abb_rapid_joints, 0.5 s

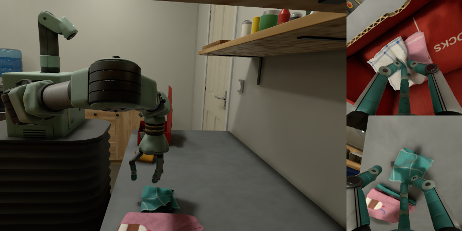R joints 108 43 -114 125 -110 87 -122, 400 -187 91, 0 0 -100, 100 -7 0, 38, tips 0 -61 146, 9 5 146, -9 5 147. L joints 83 80 -92 103 -124 99 83, 401 490 34, 0 0 -100, 0 100 0, 1, tips 0 15 147, 5 -2 148, -5 -2 148. Torso joints 302. Base. Camera 386 -898 443, 10 98 -20, 100 -9 4
T_ROB_R: MoveAbsJ [108.4,42.9,-113.7,125.3,-110.5,87.2,-122.3], vmax, fine, tool0;
T_ROB_R: g_MoveTo 38.3;
T_ROB_R: Set_thumb [0.0,-61.5,146.5];
T_ROB_R: Set_index [8.7,5.2,146.4];
T_ROB_R: Set_middle [-8.7,4.6,146.8];
T_ROB_L: MoveAbsJ [82.8,79.6,-91.6,103.0,-123.7,98.5,83.3], vmax, fine, tool0;
T_ROB_L: g_MoveTo 0.8;
T_ROB_L: Set_thumb [0.0,14.6,147.3];
T_ROB_L: Set_index [5.1,-1.9,148.1];
T_ROB_L: Set_middle [-4.9,-1.7,148.1];
Set_torso [302.1];
Set_base [0.0,0.0,0.0];

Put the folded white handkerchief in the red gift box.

T_ROB_R: g_MoveTo 38.4;
T_ROB_R: Set_thumb [0.0,-61.1,147.0];
T_ROB_R: Set_index [8.2,5.1,147.2];
T_ROB_R: Set_middle [-8.9,4.6,146.7];
T_ROB_L: MoveAbsJ [82.8,79.6,-91.6,103.0,-123.7,98.5,83.4], vmax, fine, tool0;
T_ROB_L: g_MoveTo 15.3;
T_ROB_L: Set_thumb [0.0,28.2,148.5];
T_ROB_L: Set_index [9.1,-4.9,148.1];
T_ROB_L: Set_middle [-8.9,-4.7,148.1];
Set_base [-0.1,0.2,0.0];
